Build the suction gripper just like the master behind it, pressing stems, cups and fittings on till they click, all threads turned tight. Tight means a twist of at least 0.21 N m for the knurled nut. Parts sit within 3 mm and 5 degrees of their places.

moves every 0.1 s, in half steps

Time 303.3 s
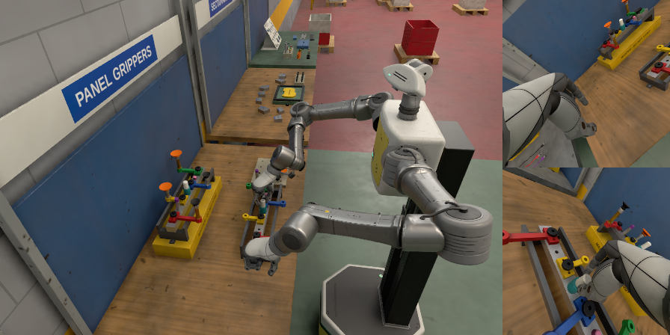C536 R498753525499600501409499458009t516533634i517569635m507548568r489546560e552694619 L495705399500600500593500462026t514479634i516420636m507453580r489456571e602638367

Rt499494499i499507500m500500502r500499504
Rt499493500i499507500m500499506r500499506
R502494501t499495501i499504501m500500507r500499507
R503474502t500499501i500500501m500500507r500499506
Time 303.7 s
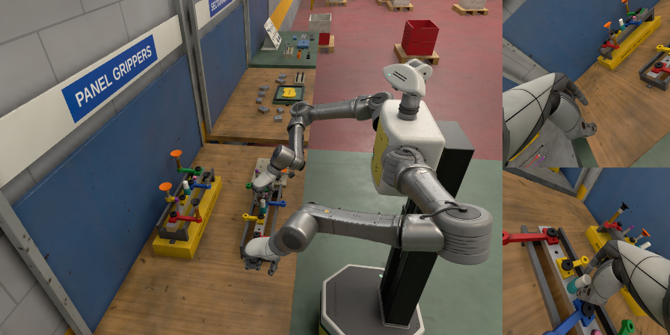C536 R498752525499600501409500458019t515526634i516576635m507548574r489545567e552694619 L495705399500600500593500462026t514479634i516420636m507453580r489456571e602638367

R503456506t500501501i500499501m500500507r500498506e493466508
R501454519t500502500i500498499
R500464537t501507499i501492498m500499502r500500501
R498480568t500501500i500498500m500500501r500501500
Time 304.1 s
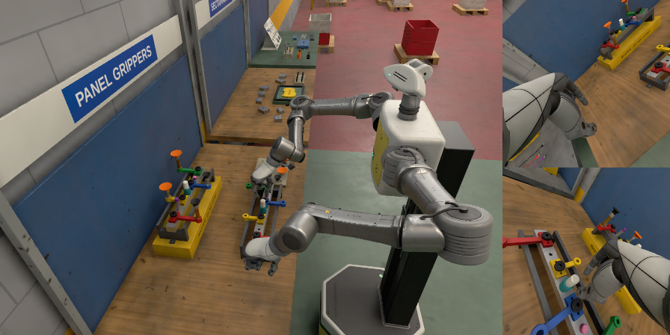C536 R497743530499600501409499458012t515530634i517571635m507547580r489544571e552688623 L495705399500600500593500462026t514479634i516420636m507453580r489456571e602638367

R494494598r500501500
R494508619498500499500r500500501e556482579
R492518625e560478576
R493524628r500499500
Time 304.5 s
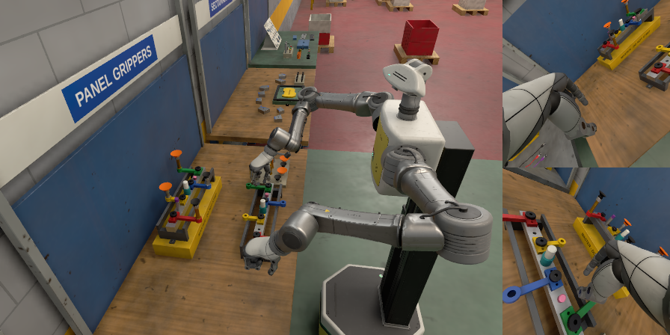C536 R496746554499600500409499458015t515528634i516573636m507547580r489544572e563684639 L495705399500600500593500462026t514479634i516420636m507453580r489456571e602638367

R491526627
R491528627
R492532625500502500500
R492534625
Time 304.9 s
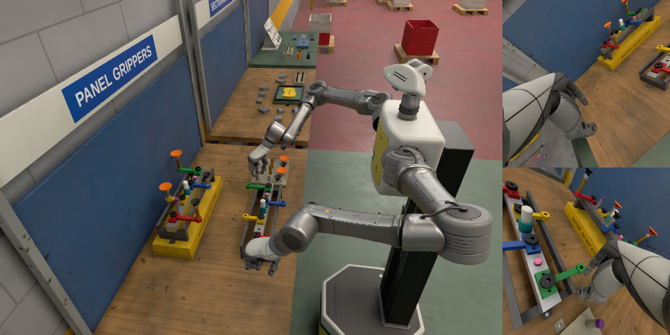C536 R493752580499600500409499458015t515528634i516573636m507547580r489543571e577681651 L495705399500600500593500462026t514479634i516420636m507453580r489456571e602638367

R492532618e539478529
R495528605e529478521
R496522588e522486515
R498520568
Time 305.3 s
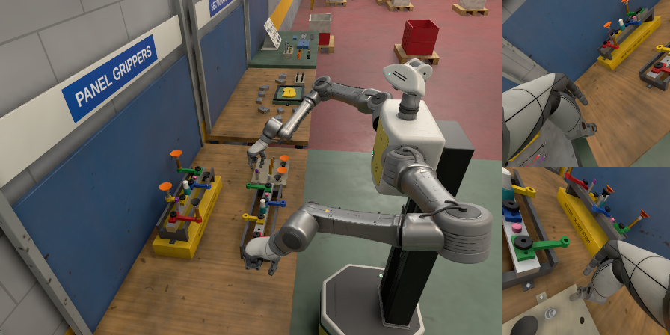C536 R492758600499600500409499458015t515528634i516573636m507547580r489543571e584677657 L495705399500600500593500462026t514479634i516420636m507453580r489456571e602638367

R498514547501500498500
R499506525
R500500507500500500500
hold
hold
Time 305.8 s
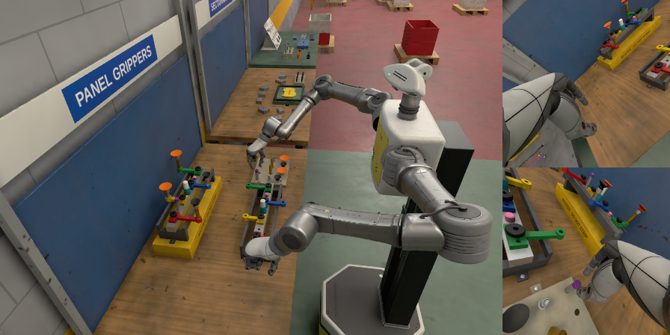C536 R491760605500600500409500458015t515528634i516573636m507547580r489543571e585676657 L495705399500600500593500462026t514479634i516420636m507453580r489456571e602638367

hold
hold
R503500499
R504500498
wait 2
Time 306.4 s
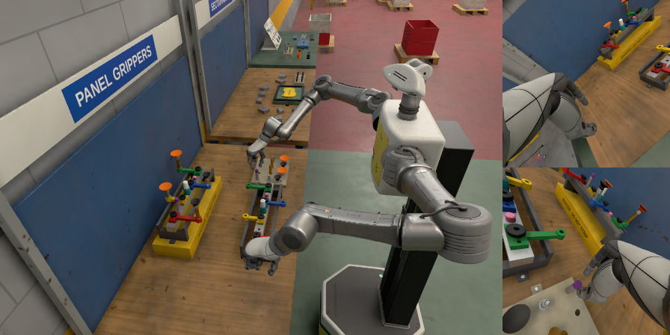C536 R491760605500600500409500458015t515528634i516573636m507547580r489543571e585677657 L495705399500600500593500462026t514479634i516420636m507453580r489456571e602638367

R503502502
R503520502
R504538500498500499500
R503546502
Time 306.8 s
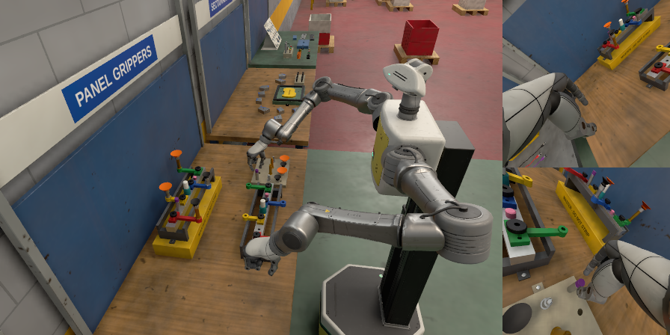C536 R491764605500600499409500458015t515528634i516573636m507547580r489543571e585679657 L495705399500600500593500462026t514479634i516420636m507453580r489456571e602638367

R503540502
R503524502
R504508500
hold
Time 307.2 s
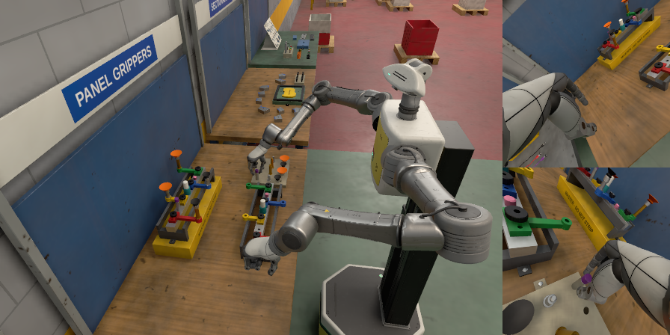C536 R492770605501600499409500458015t515528634i516573636m507547580r489543571e585683656 L495705399500600500593500462026t514479634i516420636m507453580r489456571e602638367

Rt500502500i500497500
Rt501505500i500494500
Ri500494500
Rt501504500i501493500
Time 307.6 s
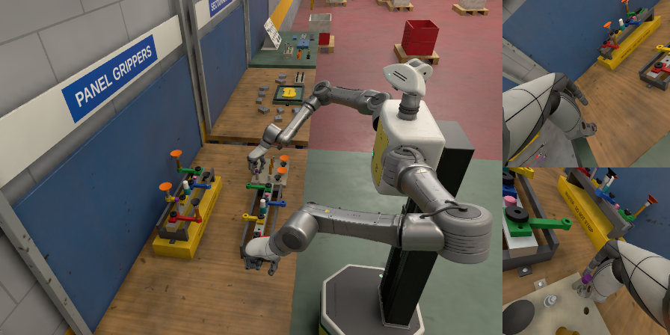C536 R492770605501600499409500458009t516532634i516568636m507547580r489543571e585684656 L495705399500600500593500462026t514479634i516420636m507453580r489456571e602638367

Rt501504500i501493500
Rt501504500i501493500
Rt501505499i501493498
Rt502516495i503483493m500500497r500501497
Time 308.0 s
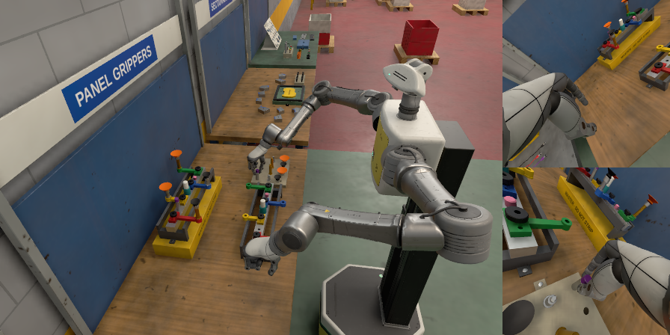C536 R492770605500600499409500458005t516534635i517564637m507547580r489543571e585683656 L495705399500600500593500462026t514479634i516420636m507453580r489456571e602638367

Rt503528489i505473487r500500497
Rt503531487i505471486m500500496r500500497
Rt504532487i506470486m500500497r500500497
Rt504531487m500500497r500500497
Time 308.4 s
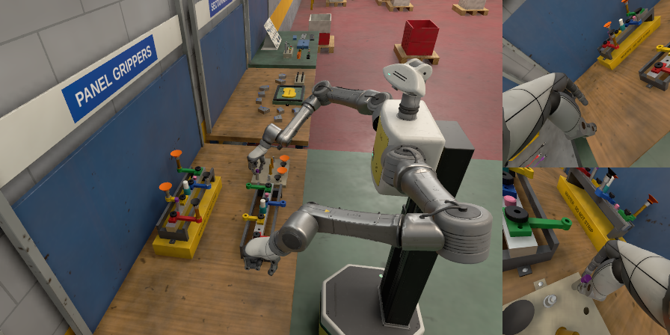C536 R492770605500600499409500458003t516535634i517563636m507547576r489543568e585684656 L495705399500600500593500462026t514479634i516420636m507453580r489456571e602638367

Rt504531487m500500497r500500497
Rt503531487m500500497r500501497
Rt503530487i506469485m500500497r500501497
Rt503530487m500500497r500501497
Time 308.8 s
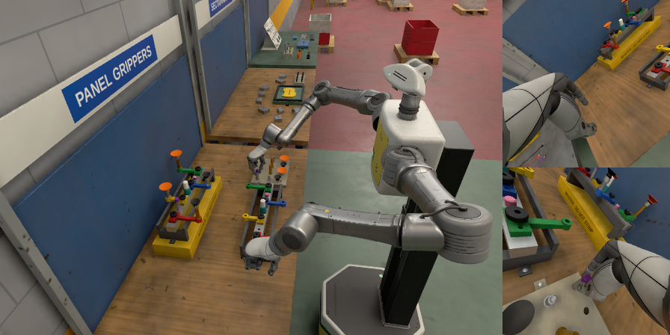C536 R492770605500600499409500458003t516536634i517563636m507548572r489544564e585684656 L495705399500600500593500462026t514479634i516420636m507453580r489456571e602638367

Rt503530487m500500497r500501497
Rt503530487m500500497
R501496503t503530487m500501497r500501499
Rt503530487r500501499
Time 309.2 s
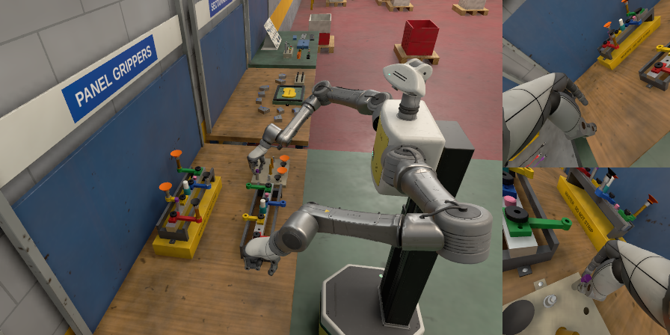C536 R492770605500600499409500458003t516536634i517563636m507548569r489545561e585683656 L495705399500600500593500462026t514479634i516420636m507453580r489456571e602638367

R503498502t503530487
Rt503530487
Rt503530487
R502486501t503530487
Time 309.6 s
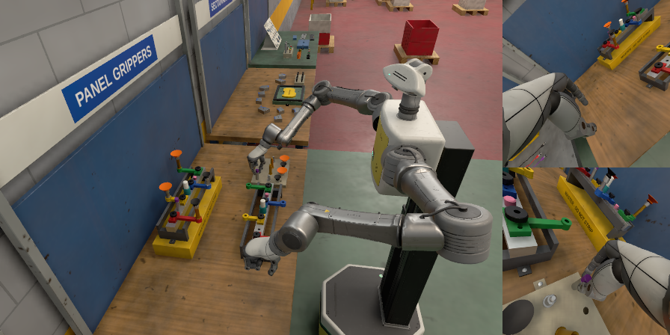C536 R492770605500600499409500458004t516536634i517563636m507549568r489546560e585683656 L495705399500600500593500462026t514479634i516420636m507453580r489456571e602638367

R502464501t503530487
R502442489t503530487
R505428468t503530487
R503422442500498500500t503530487
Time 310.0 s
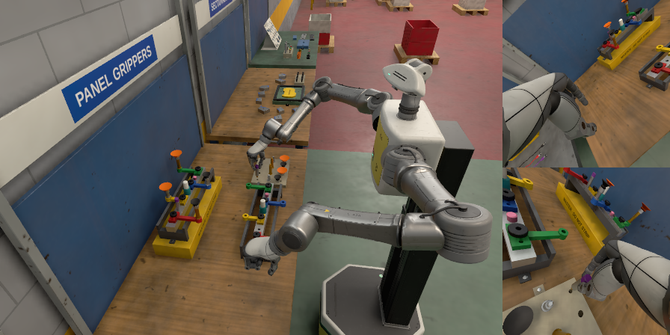C536 R492760602500600499409500458003t516536634i517563636m507549568r489546560e585678657 L495705399500600500593500462026t514479634i516420636m507453580r489456571e602638367

R504424417500496500500t503530487e468470484
R502430400500494500500t503530487e455476474
R501434390500494500500t503530487e449482468 Le496506500
R503442386500492500500t503530487e445488464
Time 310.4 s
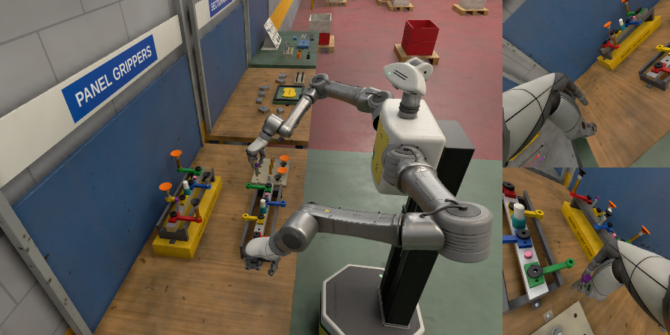C536 R492745583500600499410500455003t516536634i517563636m507549568r489546560e578673653 L495705399500600500593500462026t514479634i516420636m507453580r489456571e602638367

R504448385500492500500t503530487e440490456
R504452385500492500500t503530487
R504458382498492499500t503530487
R505464380498490499500t503530487
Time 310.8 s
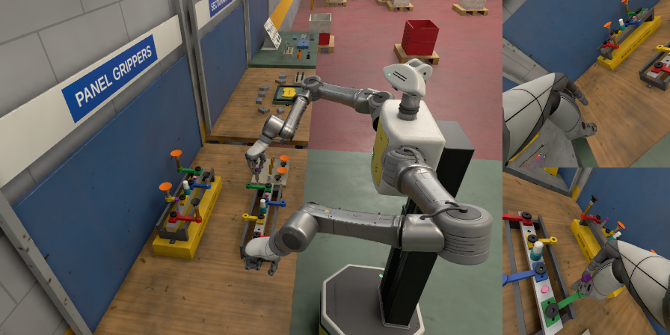C536 R492735558500600500413500450003t516536634i517563636m507549568r489546560e565671643 L495705399500600500593500462026t514479634i516420636m507453580r489456571e602639367

R503468379499490502500t503530487
R503474379499492502500t503530487e433496420
R504482377498492499500t503530487
R504490377498492499500t504530487
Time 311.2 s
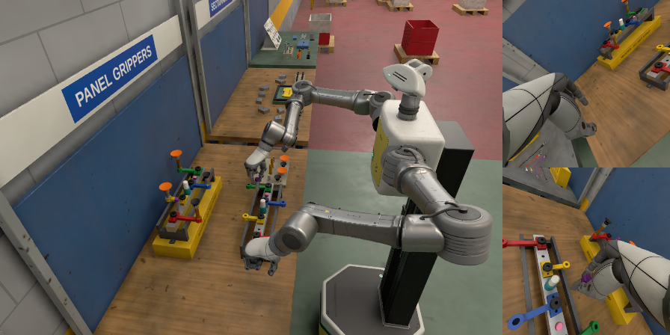C536 R492730532501600499417500445003t516536634i517563636m507549568r489546560e552671627 L495705399500600500593500462026t514479634i516420636m507453580r489456571e602639367

R505500376499492502500t504530487
R504516382499494502500t504530487
R505536392499496502500t504530487e463536405
R504554412499496502500t504530487e476542421
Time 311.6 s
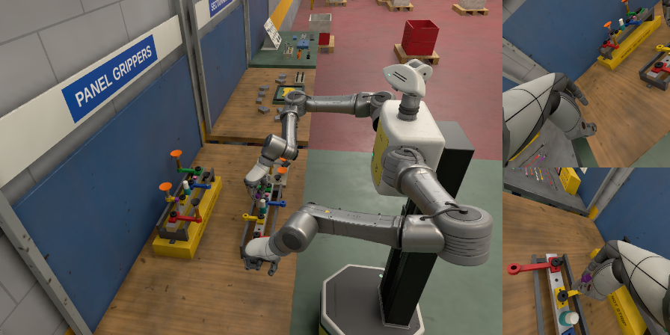C536 R492734507501600500419501441003t516536634i517563636m507549568r489546560e542676607 L495705399500600500593500462026t514479634i516420636m507453580r489456571e602639367

R504566440t504530487
R502566469t504530487
R503558490t504530487
R502538501t504530487
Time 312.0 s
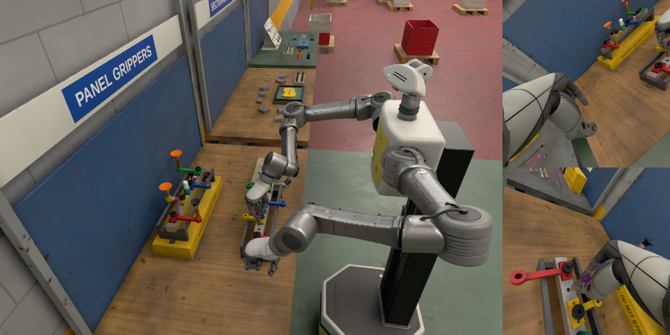C536 R493747498501600500420500440003t516536634i517563636m507549568r489546560e541685598 L495705399500600500593500462026t514479634i516420636m507453580r489456571e602639367

R503516502t504530487
Rt504530487
Rt504530487
Rt504530487
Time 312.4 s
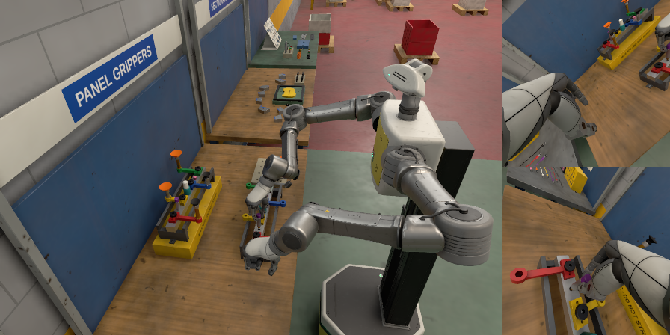C536 R493749497500600499420500440003t516536634i517563636m507549568r489546560e541687598 L495705399500600500593500462026t514479634i516420636m507453580r489456571e602639367

Rt504530487
Rt504530487
Rt504530487
Rt504530487
Rt504530487
R501500503t504530487
R501504503498500499500t504530487
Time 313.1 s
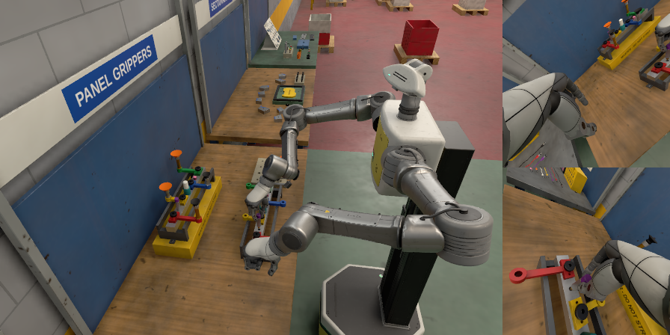C536 R492750498500600499420500440003t516536634i517563636m507549568r489546560e541688598 L495705399500600500593500462026t514479634i516420636m507453580r489456571e602639367

R501506503t504530487
R502508504498500499500t504530487
R503510502t504530487
R503510502t504530488
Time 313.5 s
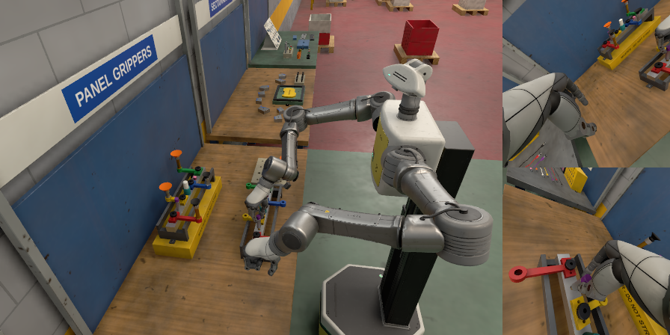C536 R492752498501600498420500440003t516536634i517563636m507549568r489546560e542689598 L495705399500600500593500462026t514479634i516420636m507453580r489456571e602639367

R502508501t504530488
R502508501t504530487
R503510502t504530487
R503510502t504530487
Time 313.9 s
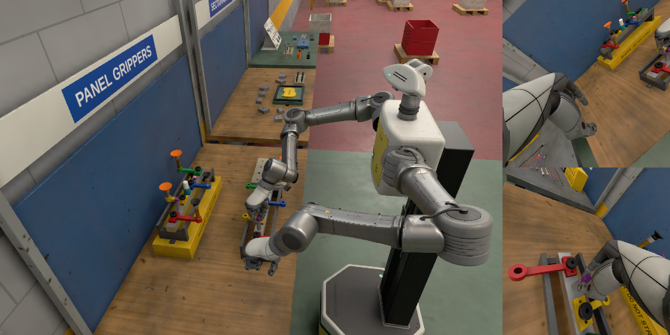C536 R492754498501600498420500440004t516536634i517563636m507549568r489546560e542691598 L495705399500600500593500462026t514479634i516420636m507453580r489456571e602639367

Rt504530487
Rt504530487
Rt504530488
Rt504530488
R503502502t505536483i507463480
R503508502t506542478i509458474
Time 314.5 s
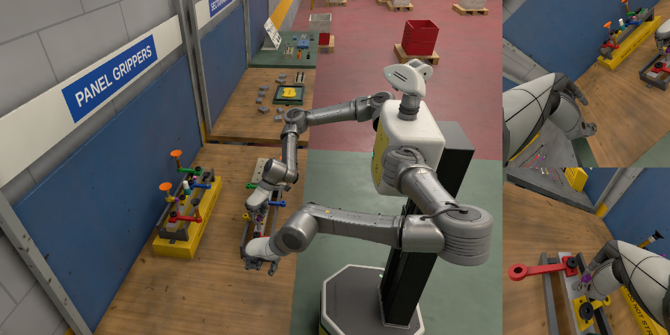C536 R492755498501600498420500440003t516536634i517563636m507549568r489546560e542692598 L495705399500600500593500462026t514479634i516420636m507453580r489456571e602639367

R503516502t506543477i509457473
R502522504t506543476
R502528504t506542477i510456472
R501530503t506541477e501510494
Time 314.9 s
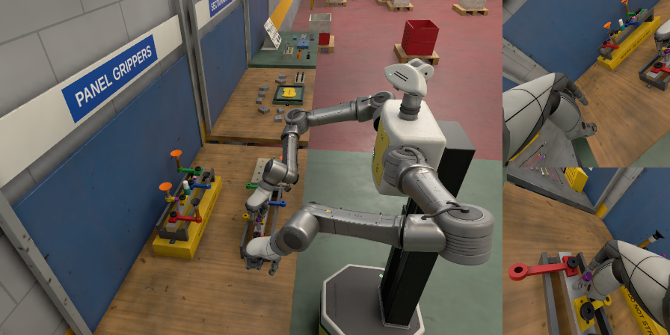C536 R492755498500600498420499440001t517540632i517566636m507549568r489546560e543693597 L496705399500600500593500462026t514479634i516420636m507453580r489456571e602638367

R501530503t505539478
R500522504t505540478i510454473
R500516504t504530487i507466484
R501508503t501509497i502489497
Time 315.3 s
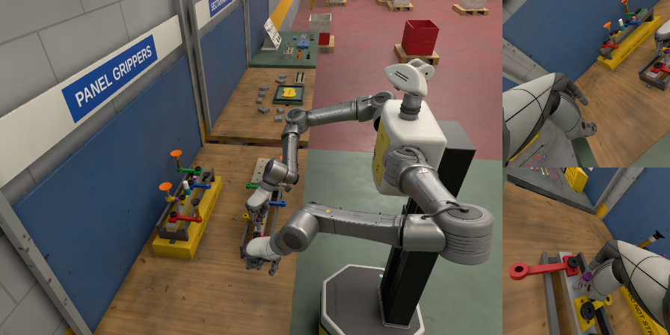C536 R493756498500600498420499440002t517539633i517565635m507549568r489546560e542692597 L495705399500600500593500462026t514479634i516420636m507453580r489456571e601639367

R501502503t500500499i500501500
R501500503t500500499
R502496504t500501500i499501500
Rt500501500i499501500
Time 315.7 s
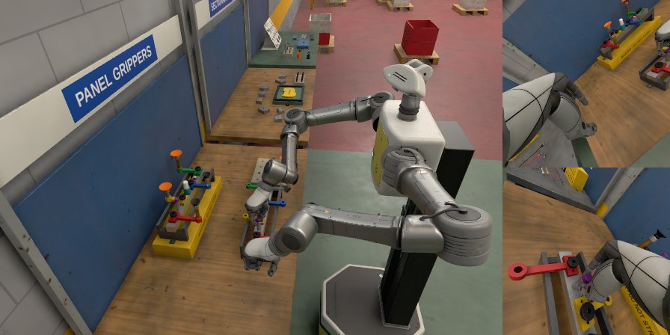C536 R492756498501600498420500440006t516535633i517567636m507549568r489546560e542691598 L495705399500600500593500462026t514479634i516420636m507453580r489456571e602639367

Rt500499500i500504500
Rt499495500i499506500m500500502r500499504
Rt499494501i500505500m500498508r500499506
R502494501i500502500m500499505r500499506
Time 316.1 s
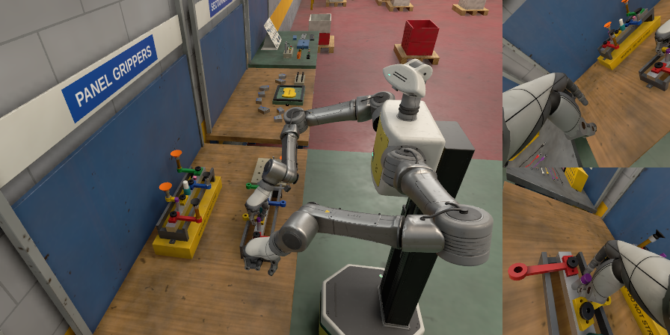C536 R492755498501600498420500440012t515531633i516572636m507548570r489545563e542691598 L495705399500600500593500462026t514479634i516420636m507453580r489456571e602639367

R503474502m500497505r500499506
R502450504m499498504r500499505
R504424509r500499504
R506408522e492432521
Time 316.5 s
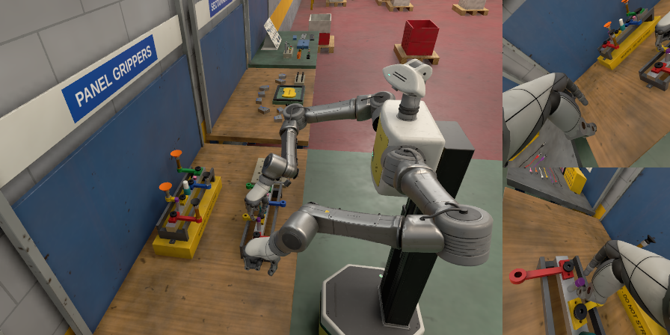C536 R492746498501600498420500440014t515529634i516573636m507545577r489544570e541686599 L495705399500600500593500462026t514479634i516420636m507453580r489456571e602639367

R510404547m500501502
R514412573
R517426595
R518442609m500501502
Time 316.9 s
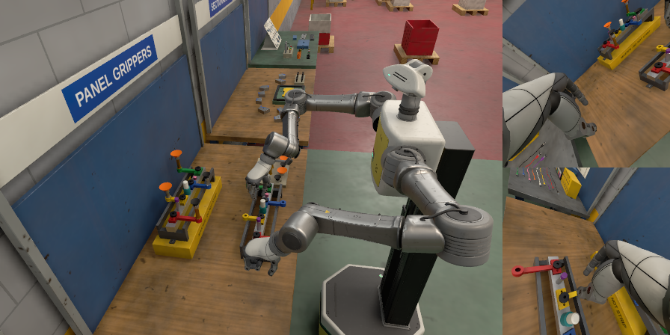C536 R494728512501600498420499440014t515529634i516573636m507546578r489544571e544672613 L495705399500600500593500462026t514479634i516420636m507453580r489456571e602639367

R518458617e548456593 Le493500500
R521470620
R521480620503498499500m500501501
R521490623
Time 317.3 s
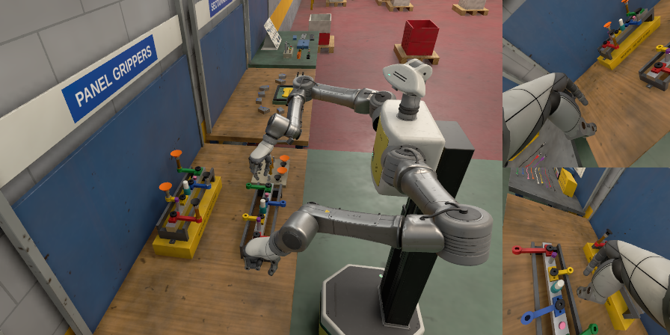C536 R498721536500600498420499440014t515529634i516573636m507546580r489544571e556665633 L495705399500600500593500462026t514479634i516420636m507453580r489456571e602639367

R520498625
R520504625e579480576
R521512623e579476567
R522516621
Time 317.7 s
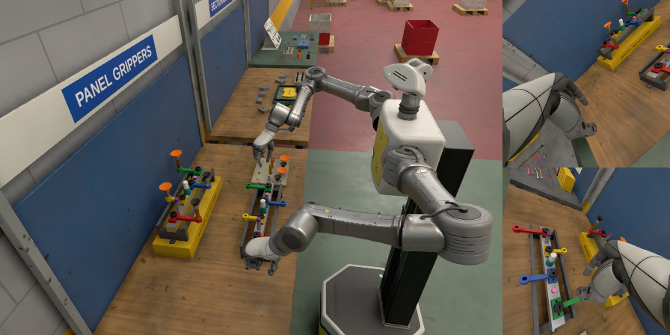C536 R502722561500600499420499440015t515529634i516573636m507547580r489544571e573661650 L495705399500600500593500462026t514479634i516420636m507453580r489456571e602638367

R521524620
R519528619502500501500
R520536618
R519544615
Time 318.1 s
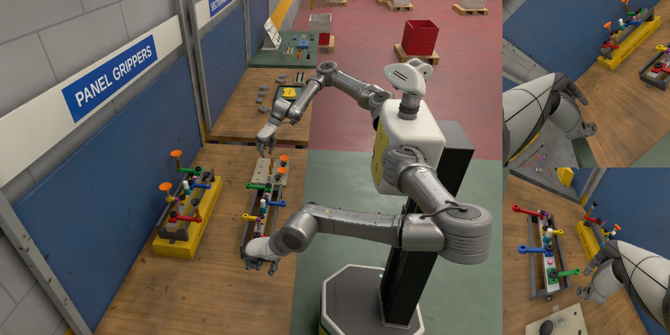C536 R505728586500600499420499439015t515529634i516573636m507547580r489544571e590659660 L495705399500600500593500462026t514479634i516420636m507453580r489456571e602638367

R518552609
R517560602
R516572592
R514580580503500499500e513516505
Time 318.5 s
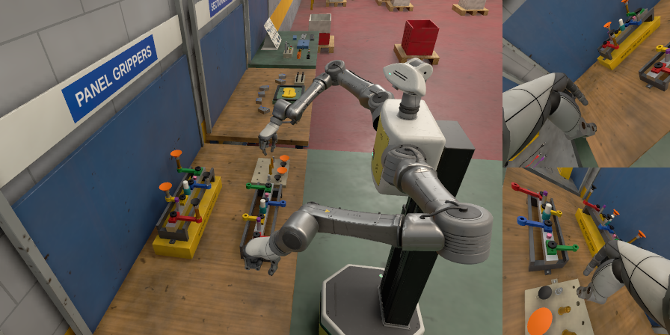C536 R509741608500600499420499439015t515529634i516573636m507547580r489544571e601661664 L495705399500600500593500462026t514479634i516420636m507453580r489456571e602638367

R511580557
R509572537
R507558520
R504542509
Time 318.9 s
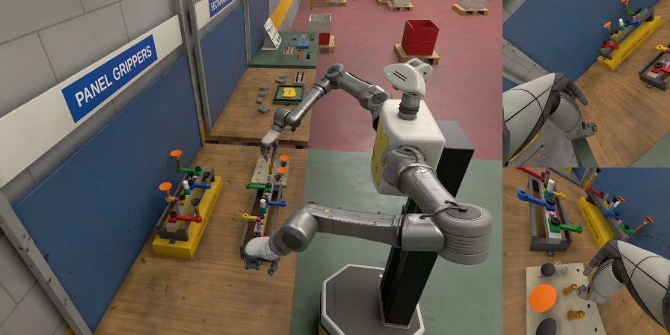C536 R510756617500600500420500439015t515529634i516573636m507547580r489544571e601666665 L495705399500600500593500462026t514479634i516420636m507453580r489456571e602638367

R503522502
hold
hold
hold
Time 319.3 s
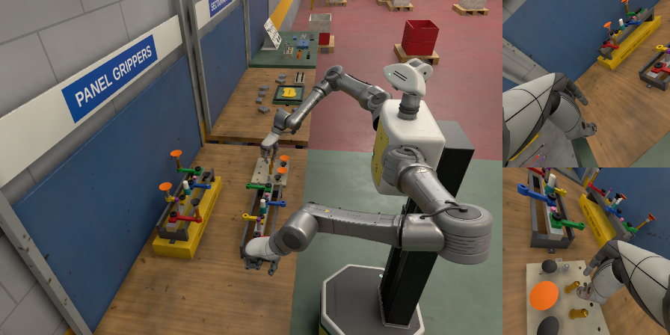C536 R510759617500600500420500439015t515529634i516573636m507547580r489544571e601668665 L495705399500600500593500462026t514479634i516420636m507453580r489456571e602638367

hold
R501520498499500502500
R502542497
R504550498499500502500
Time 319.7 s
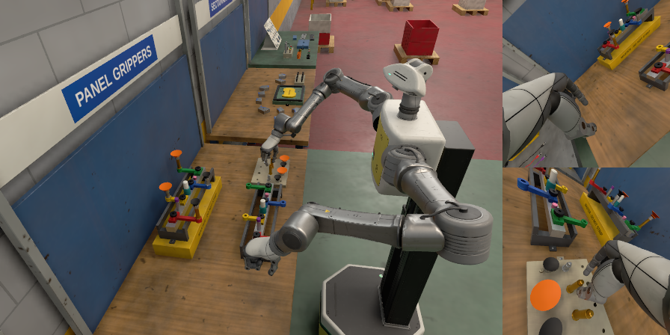C536 R510765616500600500421500439015t515529634i516573636m507547580r489544571e600671664 L495705399500600500593500462026t514479634i516420636m507453580r489456571e602638367

R503542499
R502524501
R503508499
hold
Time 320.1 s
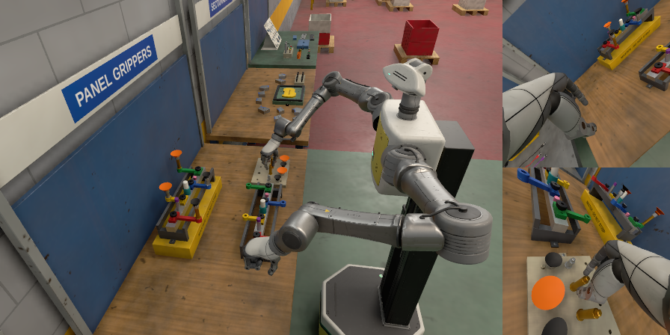C536 R510769616499600500421499439015t515529634i516573636m507547580r489544571e599675664 L495705399500600500593500462026t514479634i516420636m507453580r489456571e602638367

Rt500501500i500498500
Rt501505500i500494500
hold
Ri500494500
Rt501504500i501494500
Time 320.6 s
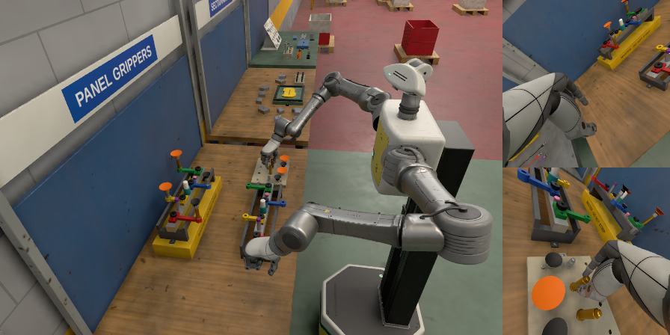C536 R510769616499600500421499439007t516533634i517567636m507547580r489544571e599675664 L495705399500600500593500462026t514479634i516420636m507453580r489456571e602638367

Ri501494500
Rt501504500i501494500
Rt500505499i501493498
Rt502517494i503482492m500500497r500500498
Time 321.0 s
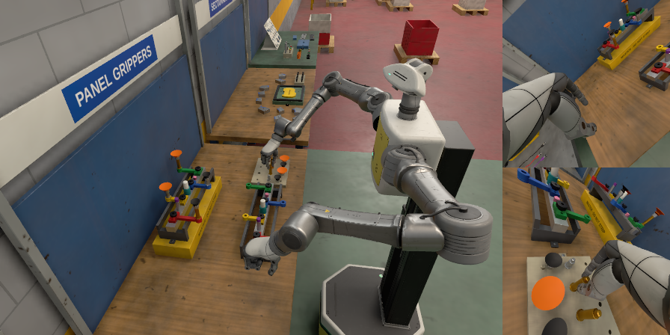C536 R510769616499600500421499439004t516534635i517563637m507547580r489544571e599675664 L495705399500600500593500462026t514479634i516420636m507453580r489456571e602638367

Rt503528488i505472486r500500497
Rt503530487i505471485m500500496r500500497
Rt503530487i505471486m500500497r500500497
Rt503530488m500500497r500500497
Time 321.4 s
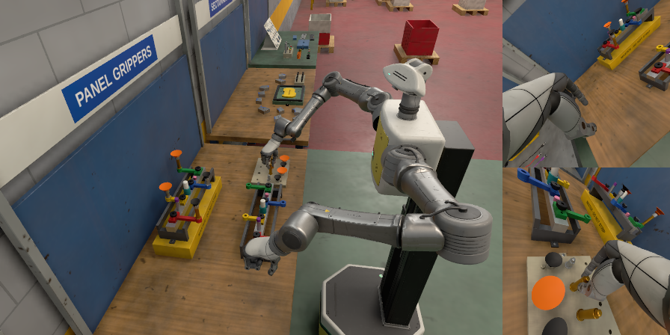C536 R510769616499600500421499439002t516536634i518562635m507547576r489544567e599675664 L495705399500600500593500462026t514479634i516420636m507453580r489456571e602638367

Rt503529488m500500497r500500497
Rt503529487m500500497r500500497
R502494501t503529487m500500497r500501497
R502476501t503529487m500500497r500501497
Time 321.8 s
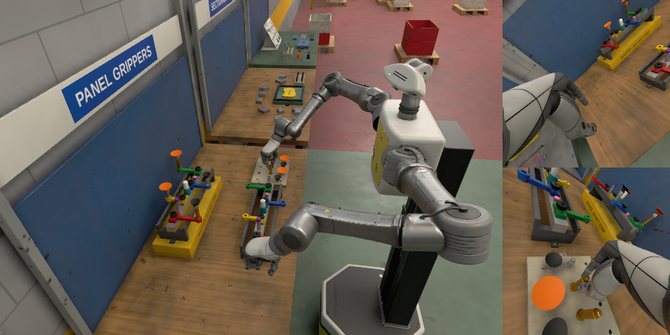C536 R510769616499600500420499439001t516537634i518562636m507547573r489544564e599675664 L495705399500600500593500462026t514479634i516420636m507453580r489456571e602638367

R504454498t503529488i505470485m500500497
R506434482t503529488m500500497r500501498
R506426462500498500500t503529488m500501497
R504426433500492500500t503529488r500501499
